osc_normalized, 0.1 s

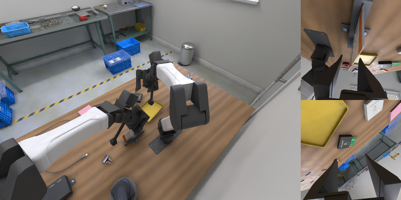R 319 -349 925, 65 12 -75, 32 85 41, 75. L 178 -205 870, -3 -57 -82, 100 -3 -1, 45. Camera -101 -50 1442, 50 -42 -76, -65 -76 0

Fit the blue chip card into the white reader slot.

[0.000, 0.000, 0.000, 0.000, 0.000, 0.000, -1.00, 0.000, -0.005, 0.002, -0.006, -0.001, -0.001, -0.20]
